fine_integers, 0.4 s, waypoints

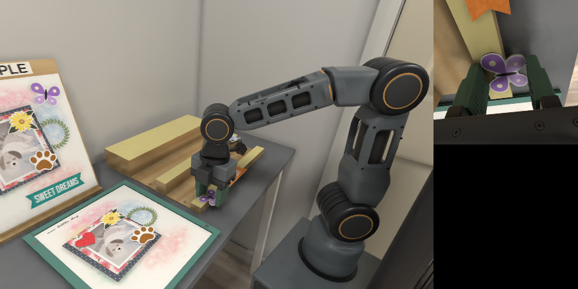R 319 219 30, 0 0 -100, -99 -17 0, 45. Base. Camera 6 596 416, 57 -69 -45, -74 -66 8
31866,21851,3004,23972,-20287,0,4512,0,0,0

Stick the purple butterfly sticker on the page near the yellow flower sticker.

31798,22185,5408,23977,-20296,-3,4174,1,0,0
